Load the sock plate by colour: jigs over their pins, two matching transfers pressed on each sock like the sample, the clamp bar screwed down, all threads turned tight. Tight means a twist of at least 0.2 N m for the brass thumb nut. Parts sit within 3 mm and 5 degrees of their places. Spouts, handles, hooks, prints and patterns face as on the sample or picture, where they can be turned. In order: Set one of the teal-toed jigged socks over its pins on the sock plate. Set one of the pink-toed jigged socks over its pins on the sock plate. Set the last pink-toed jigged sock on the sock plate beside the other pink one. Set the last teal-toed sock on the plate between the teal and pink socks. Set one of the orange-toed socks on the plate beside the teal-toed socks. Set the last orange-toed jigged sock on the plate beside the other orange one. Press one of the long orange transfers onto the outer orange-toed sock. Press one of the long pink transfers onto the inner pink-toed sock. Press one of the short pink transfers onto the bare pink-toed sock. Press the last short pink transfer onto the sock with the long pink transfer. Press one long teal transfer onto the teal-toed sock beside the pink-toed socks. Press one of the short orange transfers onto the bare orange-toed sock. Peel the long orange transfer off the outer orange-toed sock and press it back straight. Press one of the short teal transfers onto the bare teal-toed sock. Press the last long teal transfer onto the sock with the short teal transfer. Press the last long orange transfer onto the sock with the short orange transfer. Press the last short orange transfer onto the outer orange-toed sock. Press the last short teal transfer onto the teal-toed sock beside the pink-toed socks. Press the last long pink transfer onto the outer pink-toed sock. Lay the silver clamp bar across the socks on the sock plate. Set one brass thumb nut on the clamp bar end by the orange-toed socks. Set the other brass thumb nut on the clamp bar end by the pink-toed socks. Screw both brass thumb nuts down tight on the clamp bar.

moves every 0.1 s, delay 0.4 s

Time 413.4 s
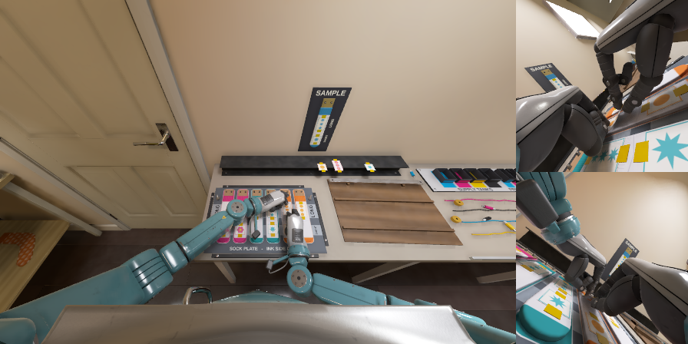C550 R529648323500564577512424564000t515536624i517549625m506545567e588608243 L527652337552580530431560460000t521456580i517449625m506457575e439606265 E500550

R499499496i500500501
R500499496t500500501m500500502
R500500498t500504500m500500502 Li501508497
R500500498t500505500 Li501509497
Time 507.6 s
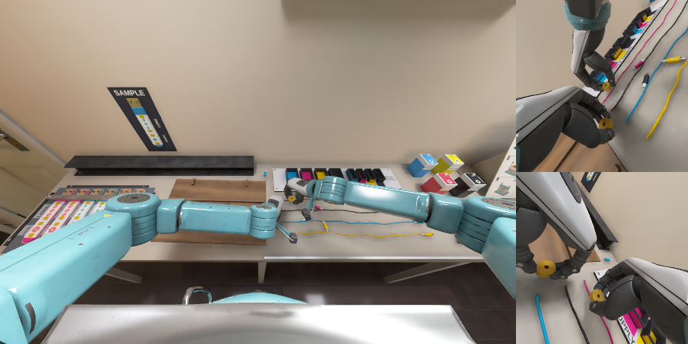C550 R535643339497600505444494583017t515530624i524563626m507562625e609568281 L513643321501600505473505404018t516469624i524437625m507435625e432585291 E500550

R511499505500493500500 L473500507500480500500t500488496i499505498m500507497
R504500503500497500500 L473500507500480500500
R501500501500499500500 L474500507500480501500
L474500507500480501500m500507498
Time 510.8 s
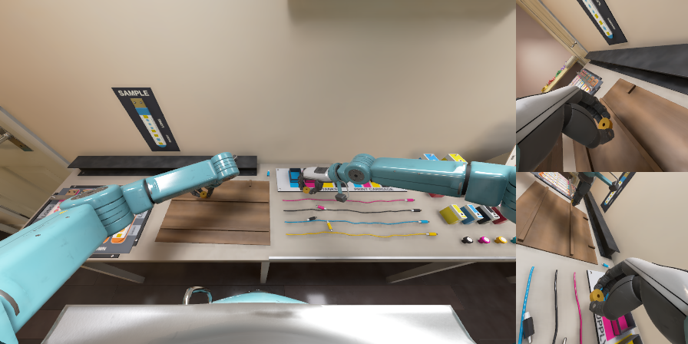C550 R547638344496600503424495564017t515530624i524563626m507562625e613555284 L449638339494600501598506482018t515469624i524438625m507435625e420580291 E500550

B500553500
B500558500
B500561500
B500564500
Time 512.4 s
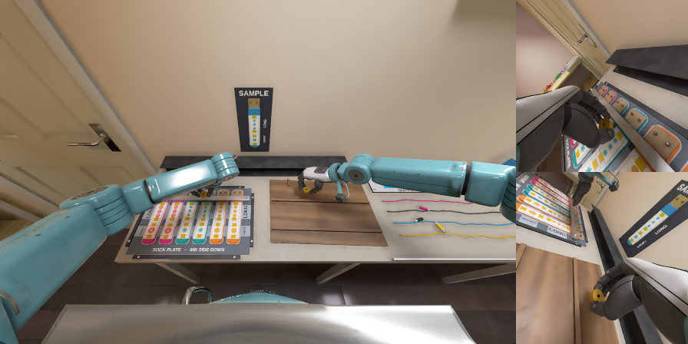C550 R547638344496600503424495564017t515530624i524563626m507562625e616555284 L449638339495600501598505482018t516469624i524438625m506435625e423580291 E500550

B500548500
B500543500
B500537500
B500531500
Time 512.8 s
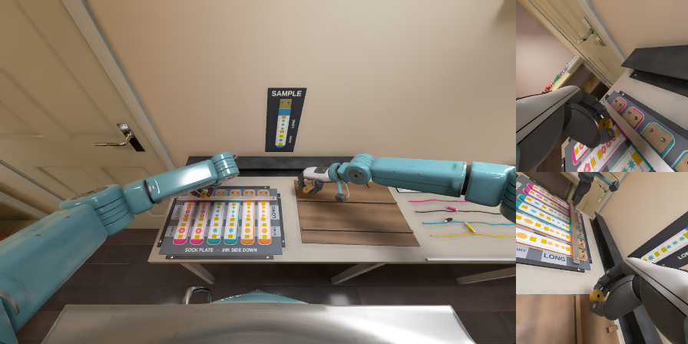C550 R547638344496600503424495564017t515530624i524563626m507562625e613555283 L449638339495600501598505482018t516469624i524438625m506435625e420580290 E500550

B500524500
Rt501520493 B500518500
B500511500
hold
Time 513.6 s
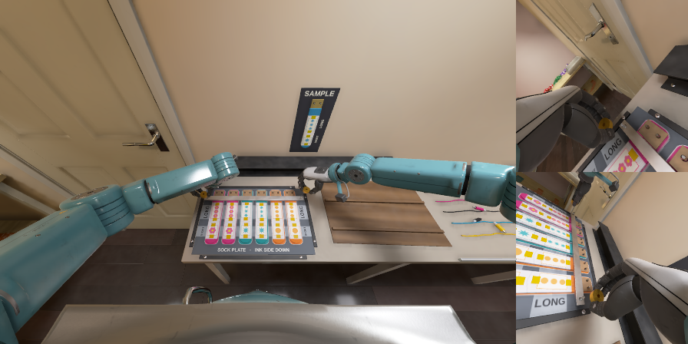C550 R547638344496600503424495564017t514530624i524563626m507562625e613555284 L449638339495600501598505482018t516469624i524438625m506435625e420580291 E500550

hold
hold
hold
hold
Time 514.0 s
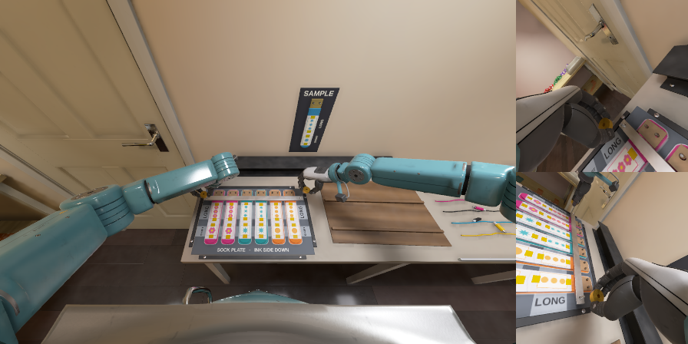C550 R547638344496600503424495564017t514530624i524563626m507562625e612555284 L449638339495600501598506482018t516469624i524438625m506435625e420580291 E500550

hold
Re501504498
Re502512493
Re503519489
Re502521488
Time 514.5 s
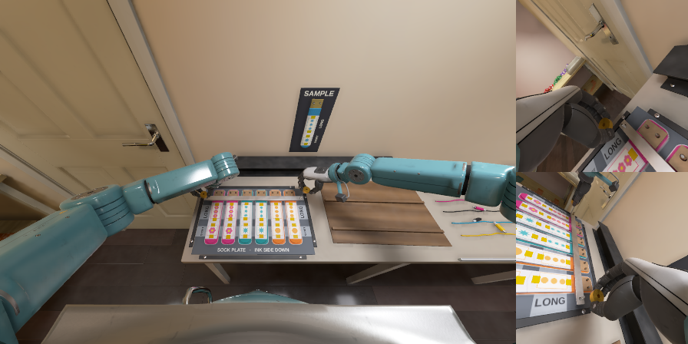C550 R547638344496600503424495564017t514530624i524563626m507562625e612555284 L449638339495600501598506482018t516469624i524438625m506435625e420580291 E500550

Re501521489
Re500520489
Re499520489
Re497520489
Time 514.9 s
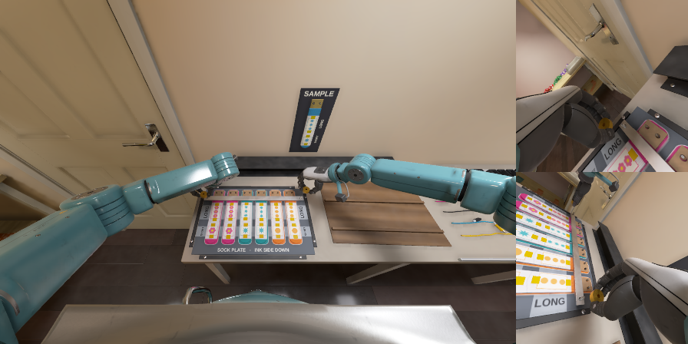C550 R547638344496600503424495564017t514530624i524563626m507562625e613562280 L449638339495600501598506482018t516469624i524438625m506435625e420580291 E500550

Re496521489 Lt500484495
Re495521489
Re493522490
Re491521490
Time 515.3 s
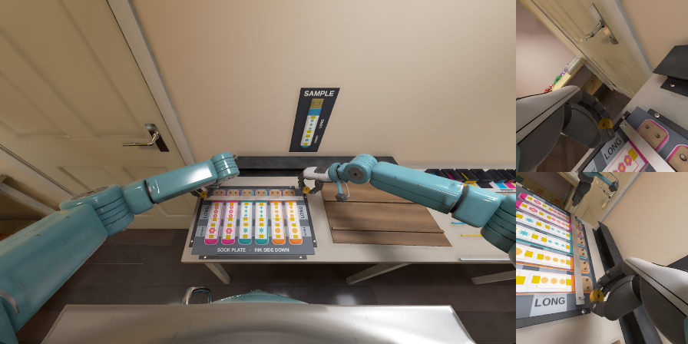C550 R547638344496600503424495564017t514530624i524563626m507562625e613570275 L449638339495600501598506482018t516469624i524438625m506435625e419580291 E500550

Rt503520493
Re497506497
hold
hold
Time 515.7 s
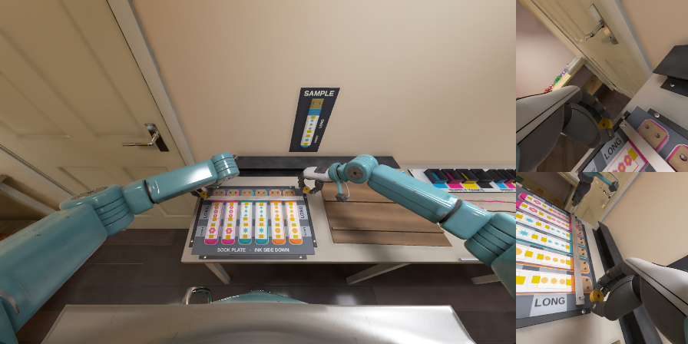C550 R547637344496600503424495564017t514530624i524563626m507562625e610579271 L449638339495600501598506482018t516469624i524438625m506435625e419580291 E500550

hold
R498501499 L500502502
R497504499 L500504505
R495507498 L499507508
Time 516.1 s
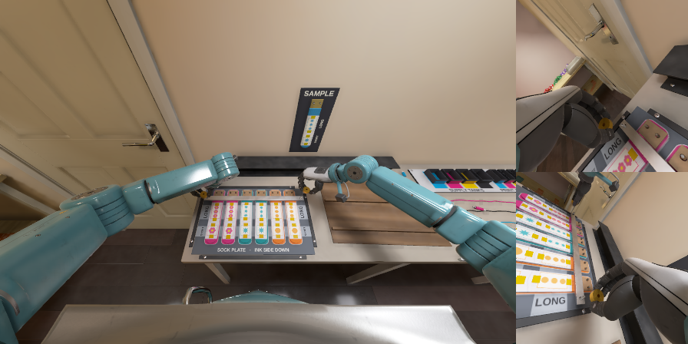C550 R547638344496600503424495564017t515530624i524563626m507562625e609581270 L449638339495600501598506482018t516469624i524438625m506435625e419580291 E500550

R494509498 L499509510
R494510498 L499510509
R495509498 L499508506
R497507499 L499506503
R499504500 L500504501
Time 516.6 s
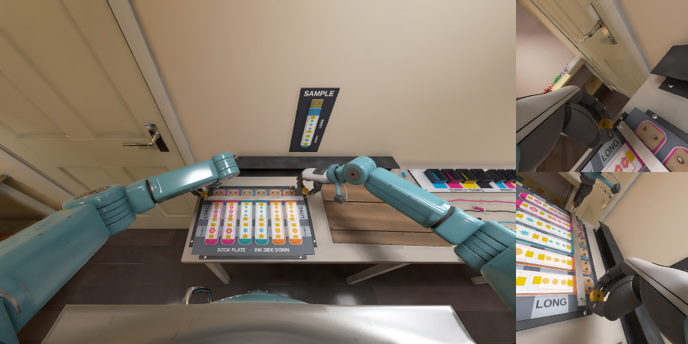C550 R546640343496600503424495564017t515530624i524563626m507562625e608582270 L448640341495600501598506483018t516469624i524438625m506435625e422581291 E500550

R501502500
hold
hold
hold
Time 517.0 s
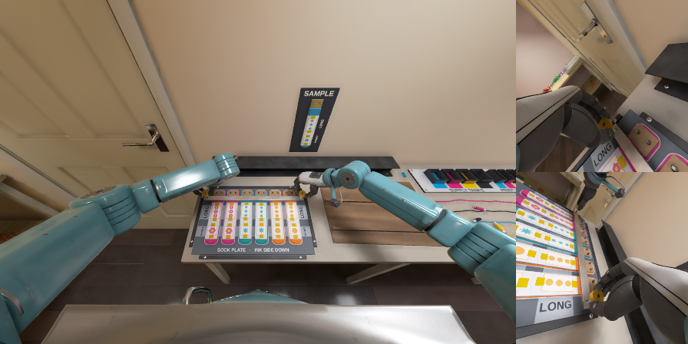C550 R544643343496600503424495564017t515530624i524563626m507562625e607584270 L448643343494600501598506483018t516469624i524438625m506435625e423581291 E500550

L500500500
hold
R501500500 L501500500
hold
L501500500
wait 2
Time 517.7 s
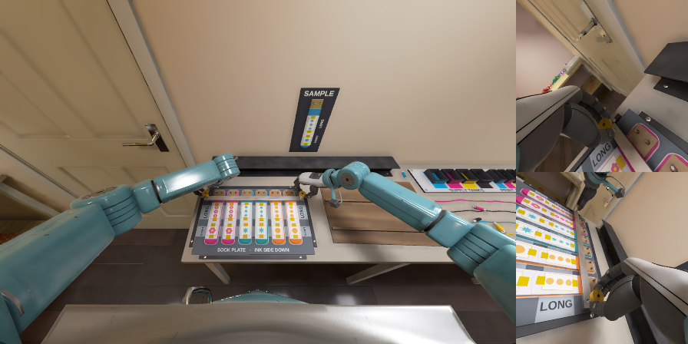C550 R544643343496600503424495564017t515530624i524563626m507562625e607584270 L448643344495600501598506482018t516469624i524438625m506435625e423581291 E500550

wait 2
L500501500
R499501500
R499503500 L499502500
R499504500 L499504500
R500505500 L499505499
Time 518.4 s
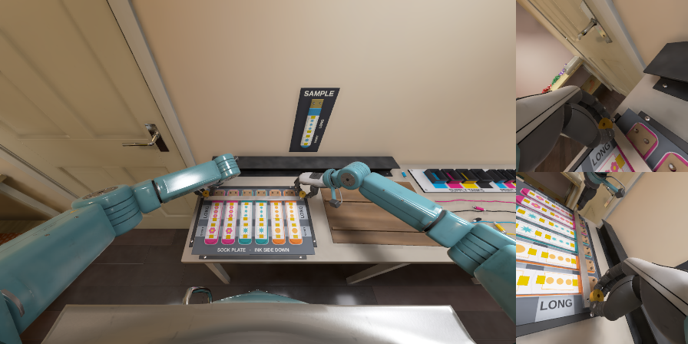C550 R544643343496600503424495564017t515530624i524563626m507562625e607584270 L449643344495600501598506482018t516469624i524438625m506435625e424581291 E500550

R500505500 L500505499
R500506500 L500505500
R500505500 L500505500
R500503500 L500503500
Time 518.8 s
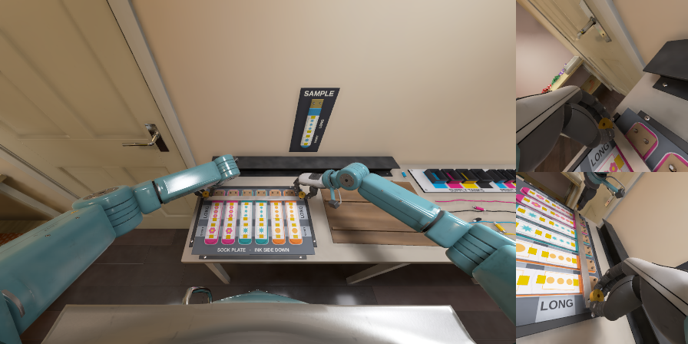C550 R544645343496600503424495564017t515530624i524563626m507562625e606584270 L448645343495600501598506482018t516469624i524438625m506435625e424582291 E500550

L500502500
Lt499484495m500509497
R500500500
hold
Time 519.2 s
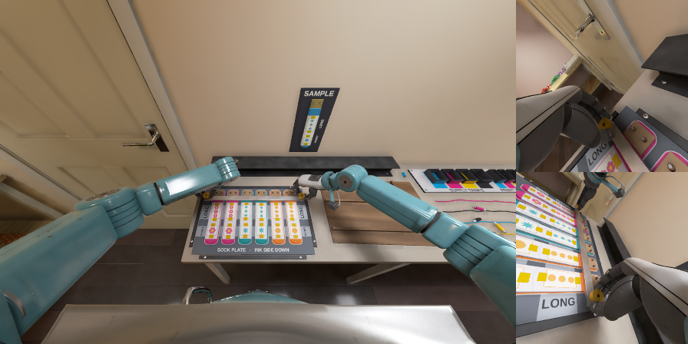C550 R544647343496600503424495564017t515530624i524563626m507562625e606585270 L448647343495600501598506482018t516469624i524438625m506435625e424582291 E500550

Lt499488496i499503499m500508497
Rt503518494 L500500500500501500500
R500500499500504500500t503517495i499488496m499493497 L499500499500504500500t499490497m500507497
R499501499500510500500t503515496i499489497m499494497 L498500498500509500500t499491497i499503499
R499501498500522499500 L498500498500522500500t499491498i499502500m500506498
R498501498500535499500t502514496i498491497m500495498 L498500498500535500500t499489497i499503500m500506498e465491494
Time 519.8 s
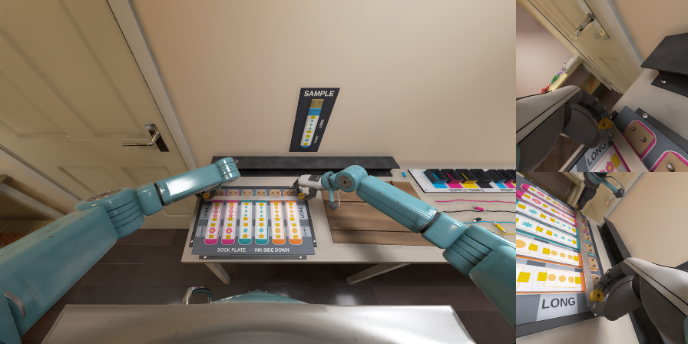C550 R544647343496600503424495564017t515530624i524563626m507562625e605585270 L448647343495600501598505482018t515469624i524438625m506435625e425583291 E500550

R498501498500546500500 L498500498500546500500t499488496i499504499
R499501499500552500500t503513496 L498500499500552500500m500507497
R499501500501556500500 L498500499500555500500e452478485
R499500500501557500500 L497500499499556500500t498488497
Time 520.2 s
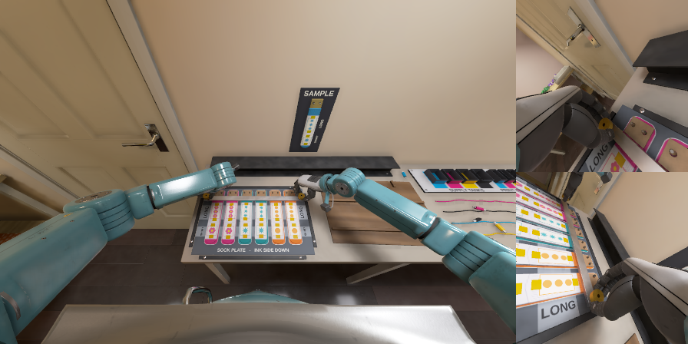C550 R544647343497600504440495580018t514530624i525563626m506562625e605587267 L448647343495600502592505461019t515470624i524437625m506435625e420582289 E500550

R499500500500557500500t504513497m500495498 L497500500499556500500
R499500500500556499500 L498500500500556500500e468472488
R499500500500554499500 L498500500500554499500
R499500501500551499500 L498501500499552499500
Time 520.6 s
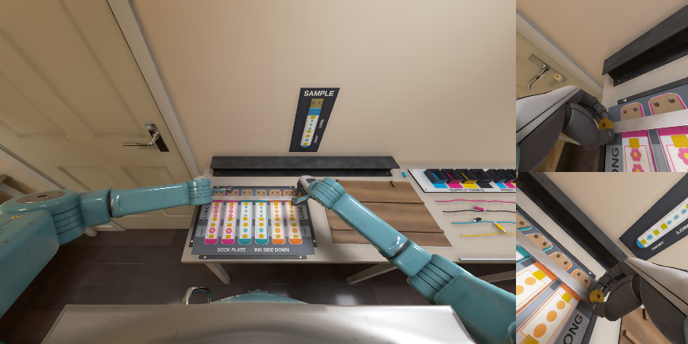C550 R544647343500600505520495598018t514529624i524562625m506562625e586603260 L448647343498600505531505405018t516470624i523438625m506436625e397573283 E500550

R499500501500545499500t502507498i499496499m500498499 L499501500500545499500t499494499i500502500m500503499e504459521
R499500501500536499500t500501500i500501500m500501500e470485524 L500501501501536499500t501500500i500501500m500501500
R500500501500529499500t500499500e484483525 L499500502500529499500t501501500i500499500m500499500
R500500501500517500500t500498500i500501500m500501500e496488518 L498499503500516500500t500502500i500498500m500498500
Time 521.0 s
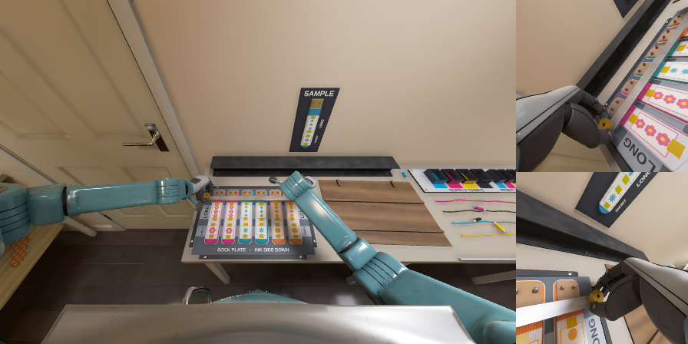C550 R544647343503600503583496555018t514529624i524562625m506562625e561606266 L448647342502600504455504411018t515469624i523437625m506435625e388561282 E500550

R500500500500502500500t501498500i500502500m500502500 L498498503500502501500t500502500i500497500m500498500
R500500499500488500500t501498500i500503500m500503500 L501500500500488500500t499502500i500497500m500497500
R500500499499478500500t501497500i500506500m500505500e523507490 L501500499500479500500t499502500i500497500m500498500
R500500500499473500500t501498500 L499500500500474500500t499502499m500499500e479537471
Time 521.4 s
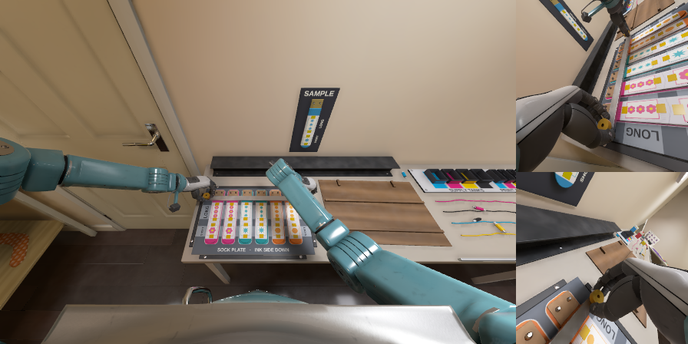C550 R544647343505600501598495517022t513526625i524564626m506564625e553600274 L448648342504600503423505436022t517472624i524436625m506434625e396546292 E500550

R500500500500468500500t501499500m500503500 L499499501500468500500t499502500i500497500
R500501500500458500500 L500499501500457500500m500499500e499535483
R501501500500449500500 L499499501501448501500
R501500499500445500500 L501499501501445501500i500499500e523530504
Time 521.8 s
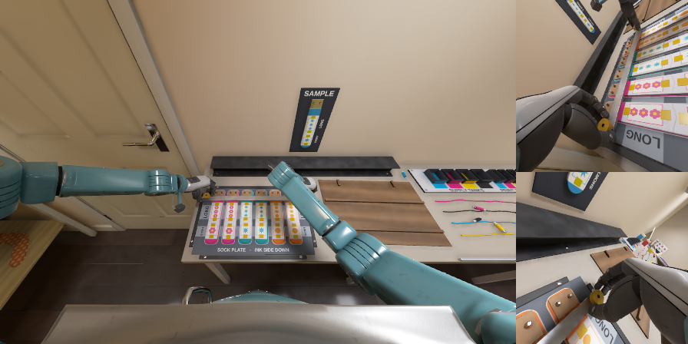C550 R544647343505600502593495538029t514524625i524568626m506567625e558602272 L448648342503600503438505422027t516474624i524433625m506432625e391553287 E500550

R501500500500445501500 L501500501501444501500
R501500500499445501500 L501500501501444501500
R501500500499445501500t500506500i500495500m500496500 L502501500500445501500t500495500i500504500m500504500e545522517
R500500500500447501500i500494500 L502500500500448500500
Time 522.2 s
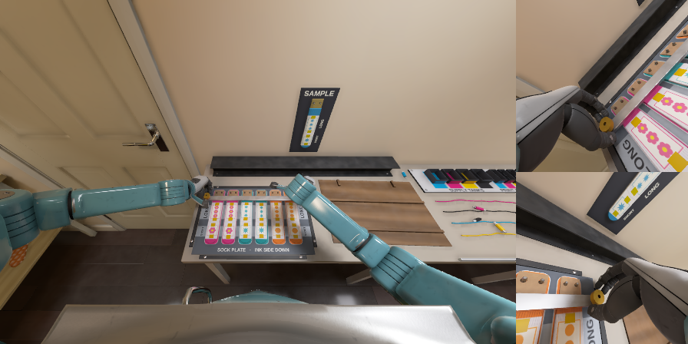C550 R544647343503600505543494590031t515524625i524570626m507569625e582603264 L448647343500600504508504400030t515476624i524431625m506431625e392571281 E500550

R501500501500450501500t500506500i500494500m500496500 L502499501500451501500t500495500i500504500
R501499502499455501500m500500501 L501500500499455501500t500501500i500504500m500504500
R502499502499465502500t500503499i499498499m500498499 L501500500499464501500i500504500m500504500
R502498502t501507497i499497498m500496498 L501500499500483501500t500498499i500499500m500499500
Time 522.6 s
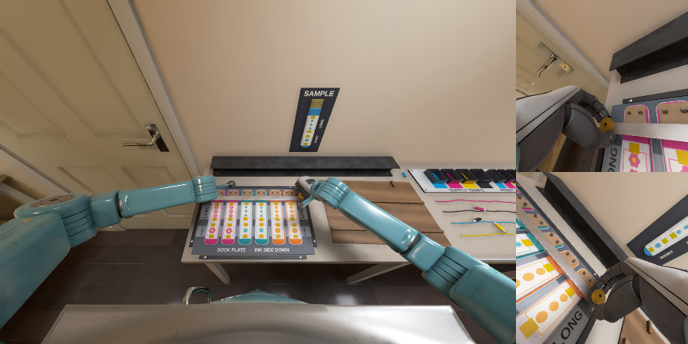C550 R544648342500600504474496597027t515526625i524568626m506568625e598595263 L448647343497600504570505429027t515474625i524432625m506432625e405579285 E500550

R500499502501503501500t501512496i499495498m500494497 L501500499500504500500t501492498i500501499m500500499e497497501
R499499501500522500500t500509498m500496499e494518485 L500500500500523500500t501487497i499503499m500502499e478494498
R499499500500535500500t500506498i499496499 L499500500500535500500t501486497i499506499m500505499
R499499501500545500500t500507498 L499500500500545500500t501488497i499506498m500504499
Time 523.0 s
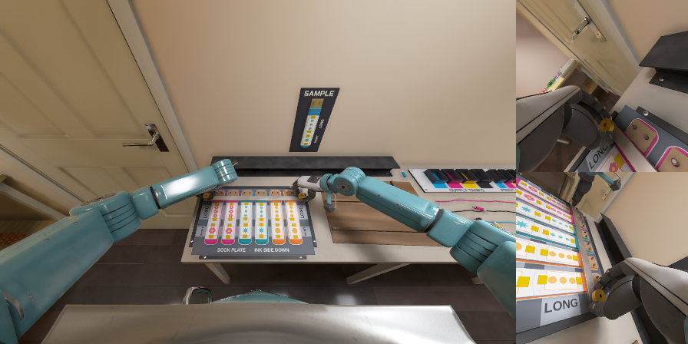C550 R544648342496600503426495567020t515530624i524564625m506567625e607582271 L448647343495600501598505479023t515474625i524437625m506437625e422584289 E500550

R500499501501552499500t501508498i499496499m499495498 L499500501500552500500i499507498e453482488
R500499501501556499500t502510498i499495499 L499500501500556499500
R501499502501557499500t502511497m500495498 L499500500500556499500
R501499501501557499500t501511497i499494499m500494498 L499500500500556500500t500488497e461473485
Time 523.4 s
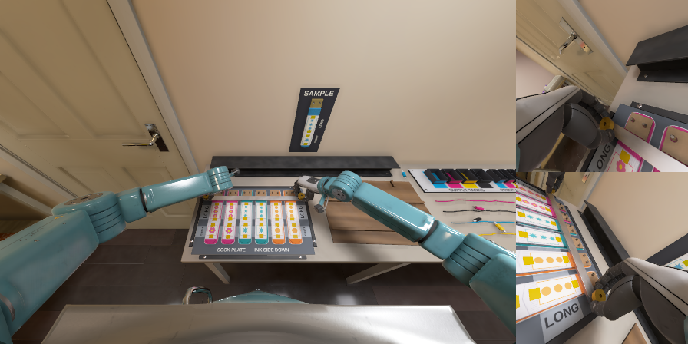C550 R544648342497600504453496588019t515531624i524564625m507566625e605588267 L448647343495600503584505447019t515470624i524436625m506437625e416582288 E500550

R501499501500556499500t500508498i499496499m500496499e442511513 L500500500500556500500
R501499501500553499500 L500501500500554499500
R501499501500549499500e451495521 L500501500500551499500e489467507
R501499500500542499500t500505499i500498500m500498500 L501500499500544499500t501493498i500503499m500502499
